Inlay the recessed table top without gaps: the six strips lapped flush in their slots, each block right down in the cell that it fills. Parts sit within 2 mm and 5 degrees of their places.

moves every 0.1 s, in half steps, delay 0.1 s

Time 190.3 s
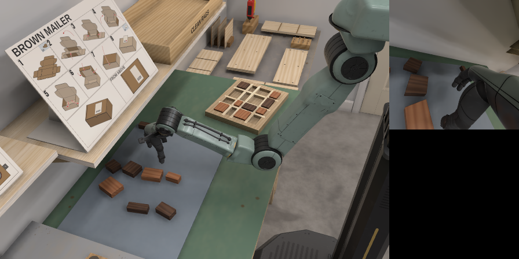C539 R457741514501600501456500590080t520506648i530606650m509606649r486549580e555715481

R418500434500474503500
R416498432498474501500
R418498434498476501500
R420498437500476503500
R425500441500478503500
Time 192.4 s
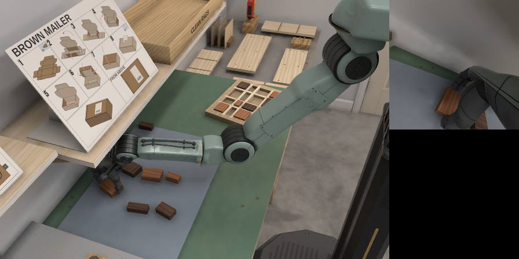C539 R418749484500600501425499566080t520506648i530606650m509606649r486549580e530696472

R500500500
Rt500505500i500497500m500498500
Rt500508500i500494500m500495500
Ri500494500
Rt500506500i500494500m500495500
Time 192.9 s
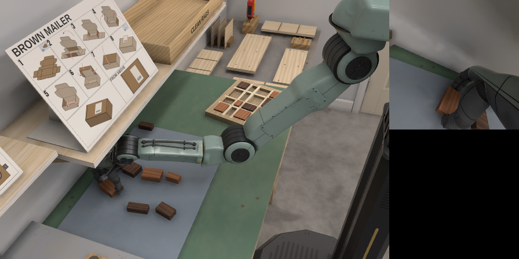C539 R418750483500600501425499566074t520510648i530602650m509603650r486549580e530696472

Rt500500501i501500500m500495500
Rt500505500i500498500m500498500
Rt501517499i500493500m499495499r500500498
Rt501528496i499487499m499490498r500500496
Rt502530496i499485499m499487498
Rt502530495i499484498m500485497r500500497
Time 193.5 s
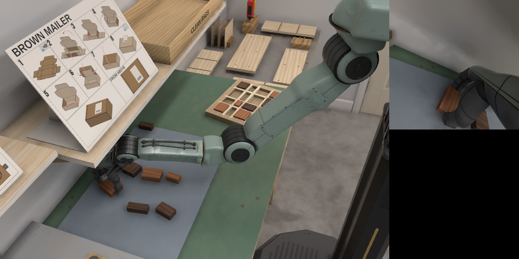C539 R418749483500600501425499566067t520514648i531600650m508600650r486549577e530696472

Rr500500497
Rr500500497
Ri499484499r500501497
R501496502r500501497
R501486502
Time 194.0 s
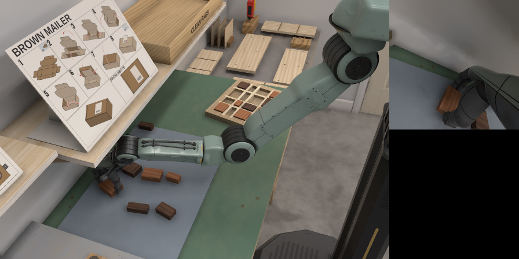C539 R418749483500600501425499566066t520514649i531599650m508600650r486549572e530696472

R501476502r500501497
R506464505499502498500
R517460513499504498500
R535470531500510500500r500501499
R555488549500516500500
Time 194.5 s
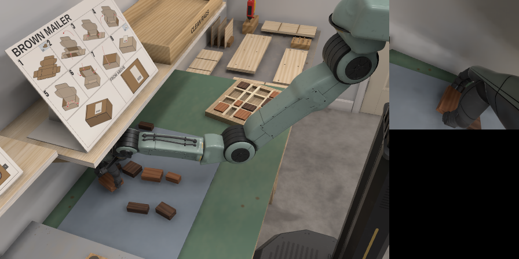C539 R420742485500600500426500567066t520514649i531599650m509600650r486550568e531697472

R569496561500520500500
R578500567500522500500
R579500569499522498500
R580500570500522497500
R580502570500524497500
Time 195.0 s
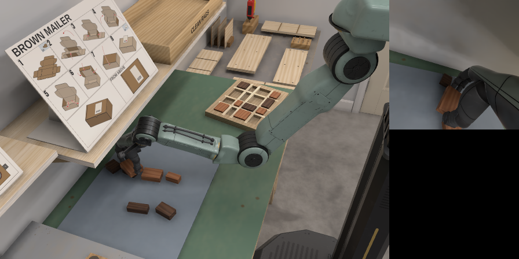C539 R437740499499600500438499578066t520514649i531599650m509600650r486551568e544708478

R582502572500524497500
R582502572500522497500
R580502570502522499500
R580500570502524499500
R580500570500524497500
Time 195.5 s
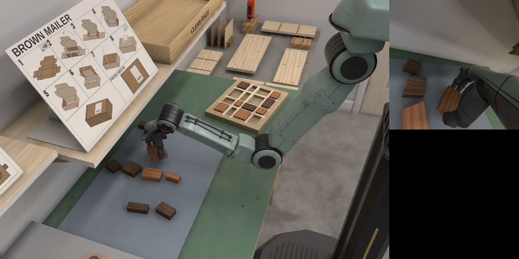C539 R461740520499600500458500591066t520514649i531599650m509600650r486551568e557716483

R580500570500524497500
R580502570502524499500
R580502570502522499500
R580500570502522499500
R580500570500524497500
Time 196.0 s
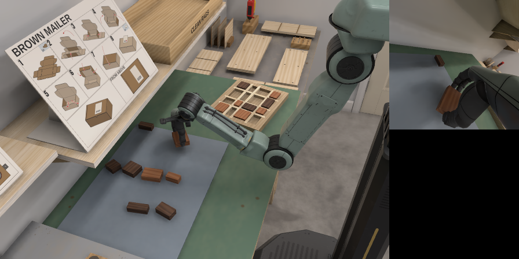C539 R483741539499600500478500598066t520514649i531599650m509600650r486551568e569720487

R580500570499524498500
R578500570500522500500
R579500569502522499500
R579500569502524499500
R580500570502524499500
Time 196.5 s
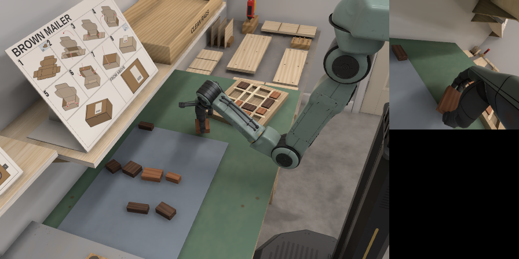C539 R503741556499600499498501600066t520514649i531599650m509600650r486551568e577723491

R580500570502522499500
R579500569502522499500
R579500569500522497500
R579498569500524497500
R579498569502524499500
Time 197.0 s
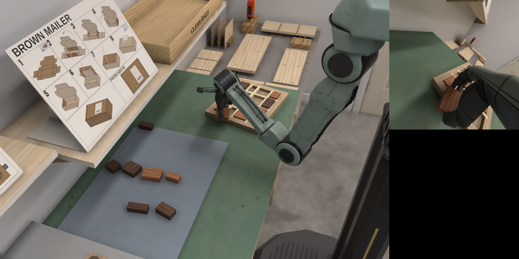C539 R528741577499600499521501598066t520514649i531599650m509600650r486551568e582723495

R580500570502522499500t503530495i498484498
R580500570502522499500
R578500570503522498500
R574498565503522498500
R571500560502520499500
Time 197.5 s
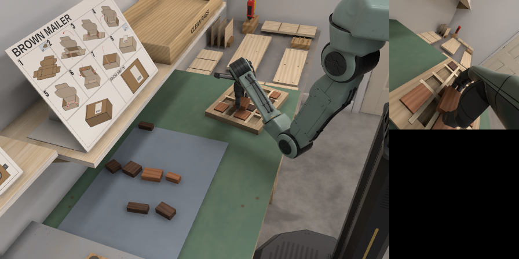C539 R550741596499600500542500591066t520514649i530599650m508599650r486551568e585722503

R557500552502516499500
R545502542502514499500
R531506529502510499500
R520508518502506499500
R510506507
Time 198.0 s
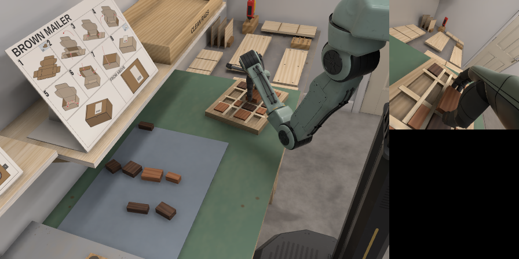C539 R565741609499600500555500584066t520514649i530599650m508599650r486551568e586720511

hold
hold
hold
R500510500494502492500
R500518500489504485500
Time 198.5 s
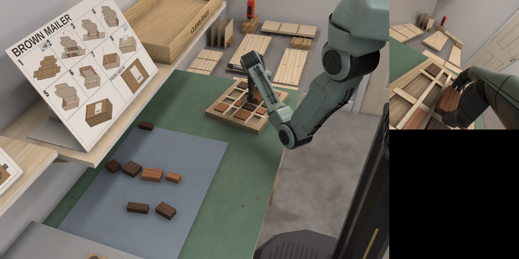C539 R566742610500600500556500583066t520514649i530599650m508599650r486551568e587720511

R499516498492502489500
hold
R499502498
R497500500
R498502501
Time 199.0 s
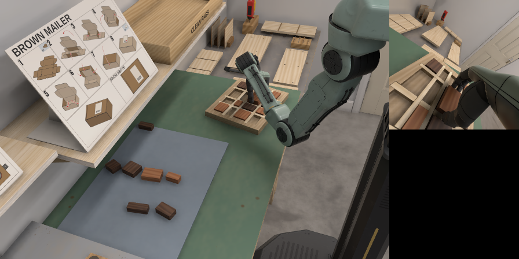C539 R567745610507600495557500582066t520514649i530599650m508600649r486551568e585718513

R500502503
R503500500
R504500499
R503502498
R499502498
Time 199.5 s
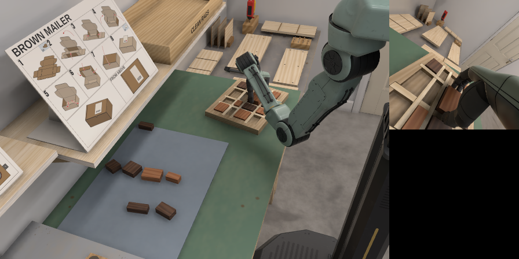C539 R567745610507600495557500582066t520514649i530599650m508599649r486551568e585718513

R499504498
hold
R500504500
hold
Rt501530495m500487498
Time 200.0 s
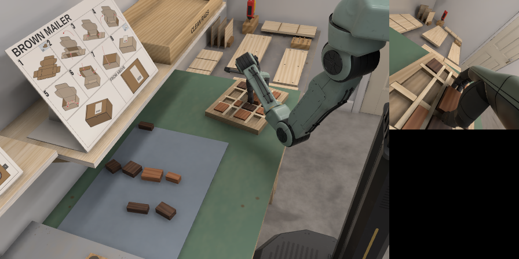C539 R567746610507600495557500582066t520514649i530599650m508599649r486551568e585718513

hold
R500502500
R500494500
R500488500
R500484500
R500482500
R500488500
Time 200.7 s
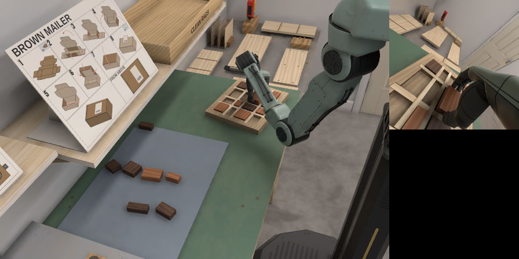C539 R567744610507600495557500582066t520514649i530599650m509600649r486551568e584718513

hold
hold
R500508500500502500500
R500516500
R500516497
